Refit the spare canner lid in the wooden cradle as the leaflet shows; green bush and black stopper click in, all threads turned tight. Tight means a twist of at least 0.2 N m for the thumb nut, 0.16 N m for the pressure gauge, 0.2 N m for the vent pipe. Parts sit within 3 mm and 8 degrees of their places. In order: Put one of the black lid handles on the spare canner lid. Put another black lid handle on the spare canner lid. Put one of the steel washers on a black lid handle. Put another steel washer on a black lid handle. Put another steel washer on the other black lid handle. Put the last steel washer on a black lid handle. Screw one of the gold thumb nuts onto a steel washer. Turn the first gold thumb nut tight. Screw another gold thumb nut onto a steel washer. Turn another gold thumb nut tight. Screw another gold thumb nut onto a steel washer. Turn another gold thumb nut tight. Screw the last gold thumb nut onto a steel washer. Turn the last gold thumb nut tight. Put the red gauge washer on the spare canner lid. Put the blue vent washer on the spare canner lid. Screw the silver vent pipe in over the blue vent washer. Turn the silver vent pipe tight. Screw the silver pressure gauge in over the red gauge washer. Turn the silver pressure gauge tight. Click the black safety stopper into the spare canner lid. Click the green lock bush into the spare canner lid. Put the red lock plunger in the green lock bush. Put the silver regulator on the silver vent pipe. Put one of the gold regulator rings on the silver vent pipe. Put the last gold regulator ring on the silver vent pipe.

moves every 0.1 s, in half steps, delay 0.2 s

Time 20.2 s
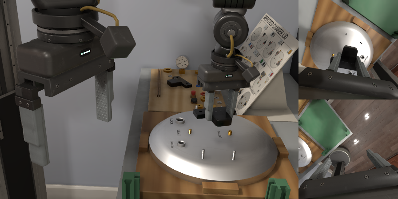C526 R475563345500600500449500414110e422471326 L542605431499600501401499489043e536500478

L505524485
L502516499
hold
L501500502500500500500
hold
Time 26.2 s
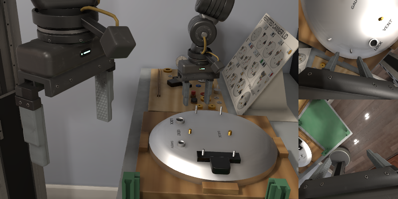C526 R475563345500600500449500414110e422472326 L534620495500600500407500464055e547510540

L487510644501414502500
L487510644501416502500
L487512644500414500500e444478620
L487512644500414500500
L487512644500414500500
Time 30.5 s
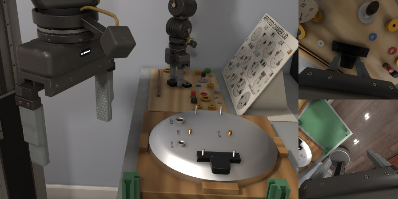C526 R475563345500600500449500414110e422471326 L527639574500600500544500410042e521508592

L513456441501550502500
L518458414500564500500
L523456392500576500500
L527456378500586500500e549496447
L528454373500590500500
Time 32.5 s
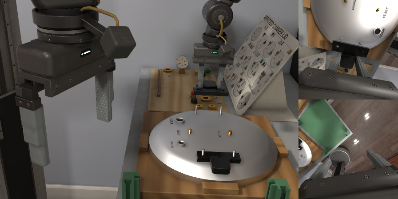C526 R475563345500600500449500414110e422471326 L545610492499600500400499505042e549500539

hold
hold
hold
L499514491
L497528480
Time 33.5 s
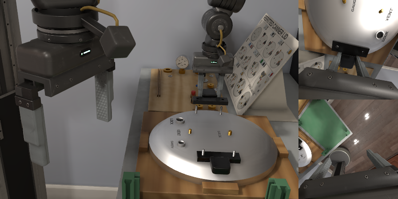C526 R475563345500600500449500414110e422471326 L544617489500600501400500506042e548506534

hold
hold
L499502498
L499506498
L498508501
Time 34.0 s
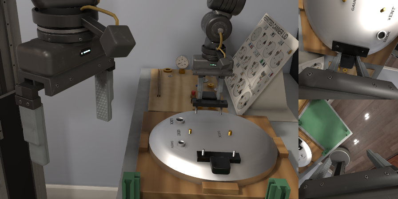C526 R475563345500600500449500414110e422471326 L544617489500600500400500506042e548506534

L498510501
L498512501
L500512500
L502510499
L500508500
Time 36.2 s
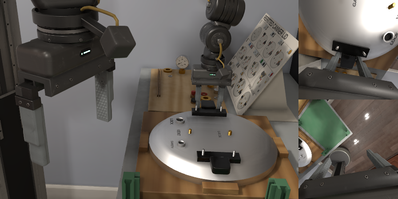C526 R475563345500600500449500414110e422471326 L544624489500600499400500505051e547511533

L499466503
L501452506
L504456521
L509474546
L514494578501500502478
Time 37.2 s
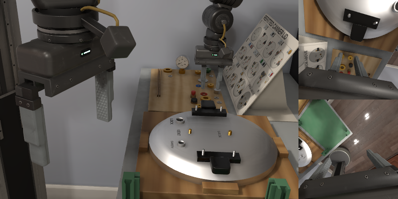C526 R475563345500600500449500414110e422472326 L550617516499600500400499505029e545502557

L526516639
L526516639
L527516640e457500568
L525516637
L526518639
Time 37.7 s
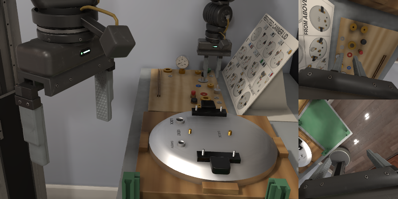C526 R475563345500600500449500414110e422471326 L557622554499600500400499505029e534501579

L527516638
L526516636
L524518628
L520524610502502499500
L517530586
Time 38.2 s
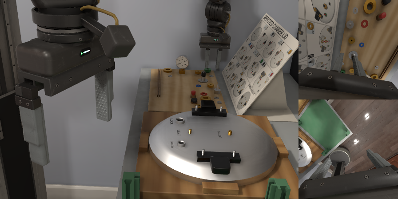C526 R475563345500600500449500414110e422471326 L563626585499600500400499505029e528504586

L511532557
L504530526
L501520506
L500510500
hold
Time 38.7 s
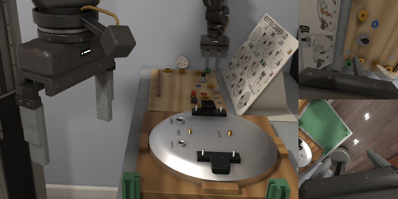C526 R475563345500600500449500414110e422471326 L566633598499600500400499506029e528513582

hold
hold
hold
L500516500
L501530497499500498500
L501534497
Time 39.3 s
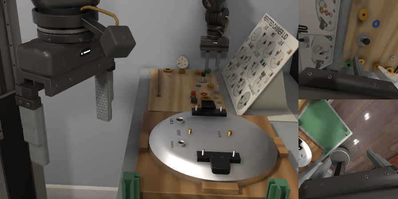C526 R475563345500600500449500414110e422471326 L566634598500600500400499506029e528515581

L502526499
L500520500
L499518498
hold
hold
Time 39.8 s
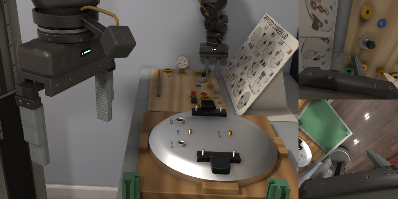C526 R475563345500600500449500414110e422471326 L566641597500600500400500506029e526523577

L500502500
L501502502500500500497
hold
hold
hold
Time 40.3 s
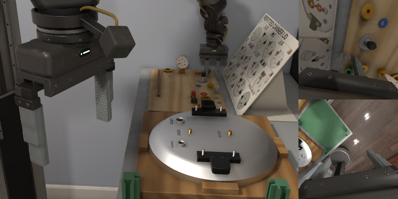C526 R475563345500600500449500414110e422472326 L566641597500600500400500506028e526524576

L500502500500500500497
hold
L500502500500500500497
hold
L500502500500500500497
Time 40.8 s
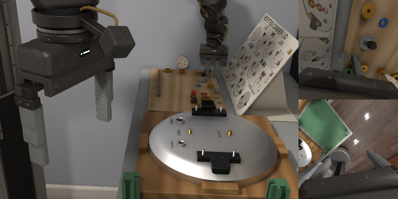C526 R475563345500600500449500414110e422472326 L566641597500600500400500506020e526524576

hold
L498502501500500500497
hold
hold
L500502500500500500496
L500502500500500500508
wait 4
L500490500500500500490
L499476498
L499458491
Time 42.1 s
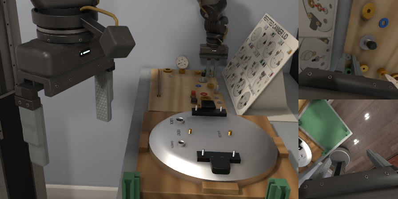C526 R475563345500600500449500414110e422472326 L566641597500600500400500506017e527523576

L498450473500502500500
L495452442500504500500
L492464409498506501500
L489474382
L490478364501506502500
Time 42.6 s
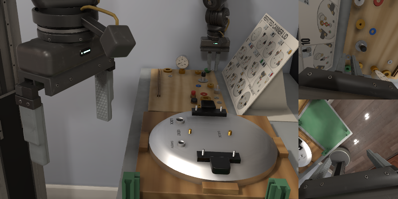C526 R475563345500600500449500414110e422471326 L565631587501600500400501508017e529509583

L488478357501506502500
L488478357500506500500e531486462
L487478358498506501500
L487478358498506501500
L488478357500506500500
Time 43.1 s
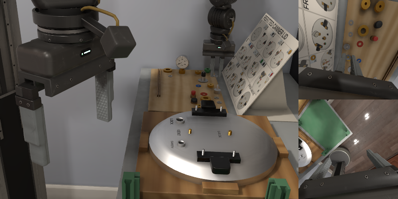C526 R475563345500600500449500414110e422472326 L561625549500600500401500514017e535504576

L489480359500506500500
L490480356500506500500
L488480357501506502500
L487478356500506500500
L487478356500506500500e528504392
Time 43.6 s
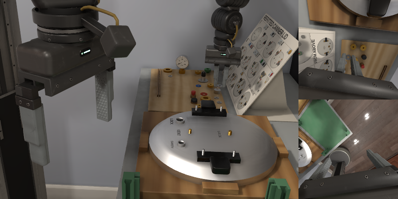C526 R475563345500600500449500414110e422472326 L559620517500600500402500518017e544506558

L487478358500506500500e524500385
L489478359500506500500
L488478357500506500500
L488478357500506500500
L487478358500506500500
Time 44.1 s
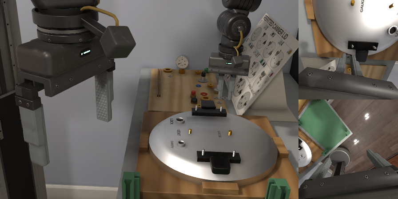C526 R475563345500600500449500414110e422472326 L555614478500600500403500524017e548507529

L487478358500506500500
L488478357500506500500
L488478357499506498500
L487482367499506498500
L489488378499506498500
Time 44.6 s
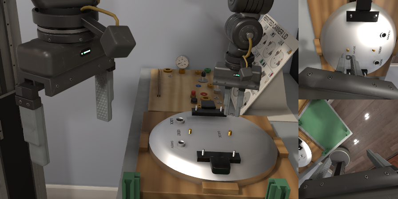C526 R475563345500600500449500414110e422471326 L552609443500600500404500529017e543507497

L492502402500504500500
L495516430
L496522463499502498500
L499518487
L503512501
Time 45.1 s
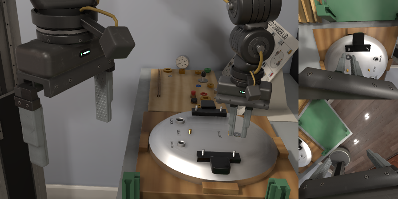C526 R475563345500600500449500414110e422472326 L550611424500600500405500531017e530510473

hold
hold
hold
hold
hold
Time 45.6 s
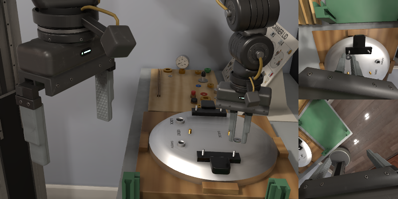C526 R475563345500600500449500414110e422472326 L550612424500600500405500531017e529511473

hold
L498512501501500502500
L496526500
L495532499
L497526499
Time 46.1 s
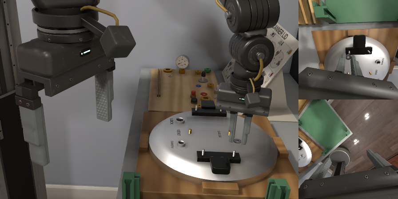C526 R475563345500600500449500414110e422472326 L550614424499600500405499531017e527513471

L498516501
hold
hold
hold
hold
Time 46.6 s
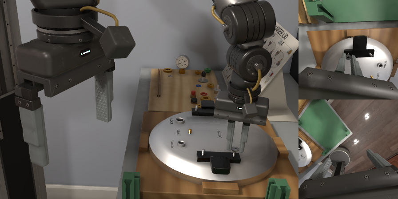C526 R475563345500600500449500414110e422472326 L550618424500600500405500531017e524516470

L500502500
L500506500
L500510500
L500510500
L500510500
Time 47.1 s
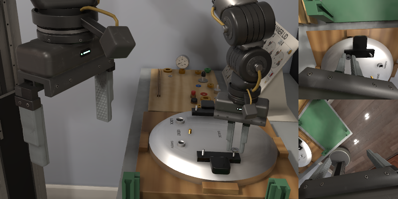C526 R475563345500600500449500414110e422472326 L550619424499600500405499531017e523516469

L500512500
L500512500
L500512500
L500508500
L500504500
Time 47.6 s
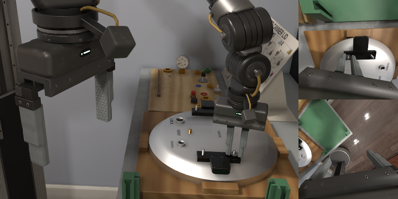C526 R475563345500600500449500414110e422472326 L550622424499600500405499531017e520519467

hold
hold
L500500500500500500510
hold
hold
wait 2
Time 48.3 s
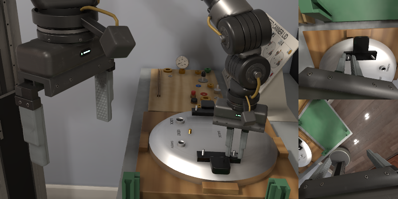C526 R475563345500600500449500414110e422472326 L550622424500600500405499531027e520519467

hold
L500494500
L500484500
L501472506500492500500
L502462515500480500500
L505462535500466500503
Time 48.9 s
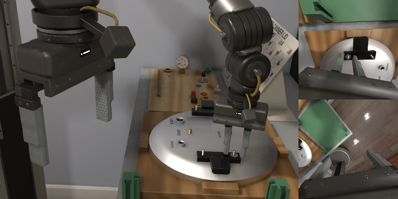C526 R475563345500600500449500414110e422472326 L550620424500600500405500530027e523517469

L506474560500456500500
L509488588500444500500
L509496611500432500500
L511498629500422500500
L512498635498416501500
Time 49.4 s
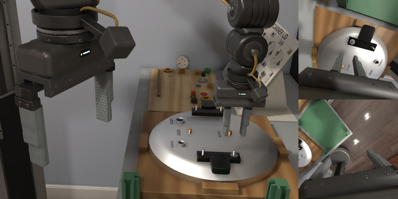C526 R475563345500600500449500414110e422472326 L551614441500600500401500489030e539514491

L512500635499416503500
L513502637501414502500
L512504635501416502500
L512504635500416500500
L511506638500414500500
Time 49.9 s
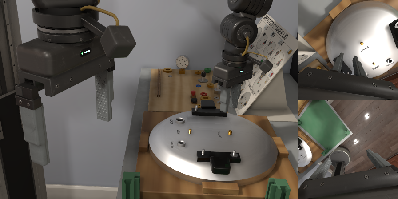C526 R475563345500600500449500414110e422472326 L555614474500600500433500426030e545517527

L512508635500416500500
L512514635501416502500
L513518637500414500500
L512524635500414500500
L512530631500416500500
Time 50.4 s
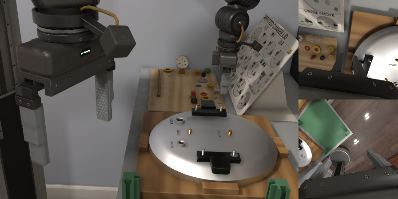C526 R475563345500600500449500414110e422472326 L558617508500600500501500400030e540517558

L513538625500418500500
L512544617500424500500e469500554
L510546597500434500500
L506546571500450500500
L504542542500468500500
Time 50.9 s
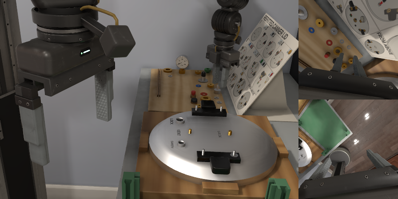C526 R475563345500600500449500414110e422471326 L561626538500600500563500422030e531517574

L501532521502484499500
L500520504
hold
hold
hold
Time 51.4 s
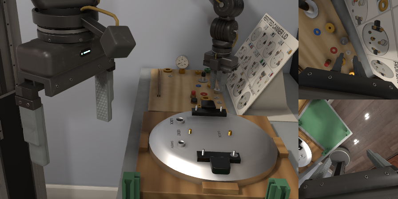C526 R475563345500600500449500414110e422471326 L562633544500600500574500433030e530521574

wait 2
L498516501
L498530501
L498534501
L500526500
L501522502
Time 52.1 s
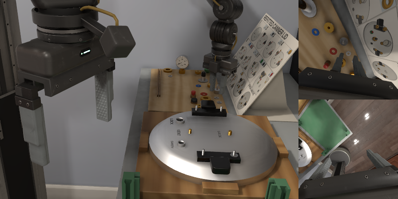C526 R475563345500600500449500414110e422471326 L562638544500600500574500433030e529524571

L500518500
L499512498
hold
hold
L500502500498500501497
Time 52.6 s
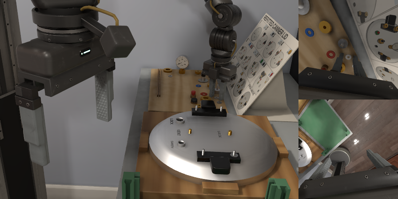C526 R475563345500600500449500414110e422471326 L562641544500600500574500433030e529526569

L500502500498500501496
hold
L498502501500500500497
hold
L501502502500500500497
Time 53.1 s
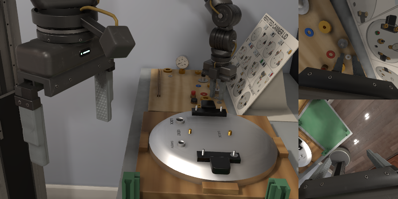C526 R475563345500600500449500414110e422472326 L562641544500600500574500433023e529526570

hold
L500502500500500500497
hold
L500502500500500500497
hold
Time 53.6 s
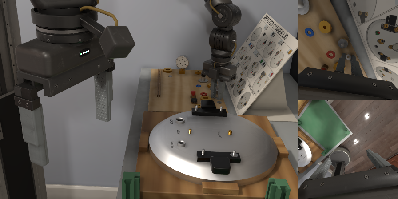C526 R475563345500600500449500414110e422471326 L562641544500600500574500433017e529526570

hold
L500502500500500500496
L500502500500502500508
hold
L500502500500500500500
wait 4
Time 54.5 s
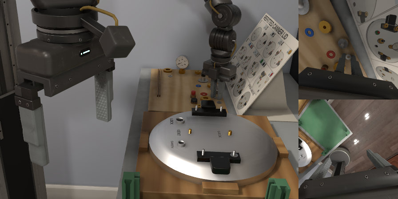C526 R475563345500600500449500414110e422471326 L562641544500600500574500433017e529526570

L500490500500500500490
L499476498500498500500
L499460487500494500500
L497452469500488500500
L494448440500482500500
L492448414500478500500
L488448392501476502500
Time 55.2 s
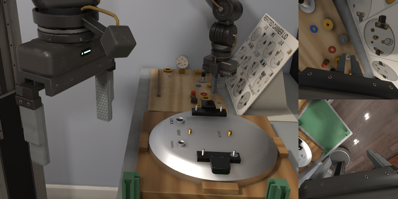C526 R475563345500600500449500414110e422471326 L561633540500600500578500437017e530522572

L488444381501474502500
L487442375498472501500e533500435
L484444374500472500500
L481448373500472500500
L479452370501472502500e536492401
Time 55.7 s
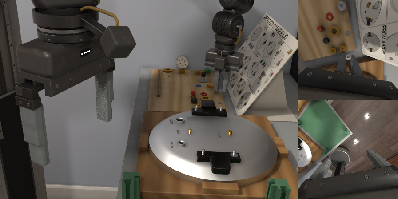C526 R475563345500600500449500414110e422472326 L558619509500600500591500458017e537522560

L477458369501472502500e541472391
L471462368500472500500e541462382
L466470371500472500500e530466379
L461476370500472500500e519466374
L457482372501472502500e505476370
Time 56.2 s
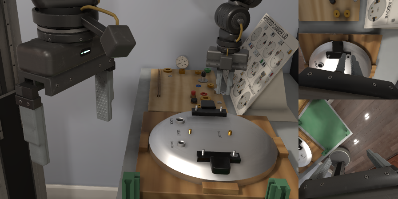C526 R475563345500600500449500414110e422472326 L551608477500600500598500481017e545516533

L455488373500472500500e494482370
L451494373500472500500e480496374
L448498372500472500500e469496372
L450502379500474500500e461496378
L455506392499476498500e456500393
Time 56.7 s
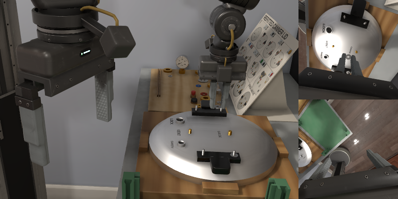C526 R475563345500600500449500414110e422471326 L540606445500600500600500505017e542513500

L463516412497480499500
L473524437498486501500
L487526468500492500500
L495522489
L500514500
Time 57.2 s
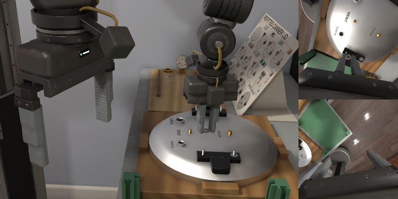C526 R475563345500600500449500414110e422471326 L532609426499600500598501519017e532515480

hold
L500500500
hold
hold
hold
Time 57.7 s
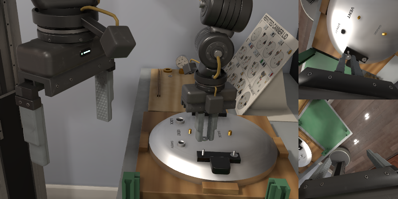C526 R475563345500600500449500414110e422471326 L531612425500600500598500520017e531516480

hold
L500514500
L500528500
L500532500
L502526499
L500514500
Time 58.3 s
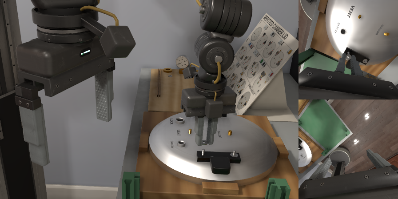C526 R475563345500600500449500414110e422471326 L532617425500600500598500520017e529519479

L498506501
hold
L500500500
hold
L500502500
L500506500
L500510500
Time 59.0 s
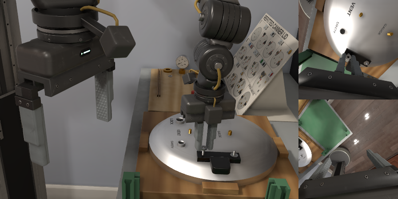C526 R475563345500600500449500414110e422471326 L531618425500600500598500520017e529520478

L500510500
L500512500
L500512500
L500510500
L500510500
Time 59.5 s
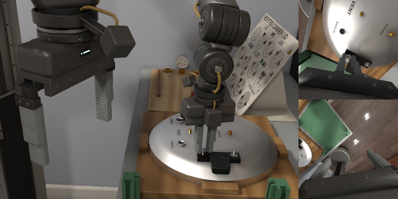C526 R475563345500600500449500414110e422471326 L531621425500600500598500520017e527521478

L500508500
hold
hold
L500502500500500500510
hold
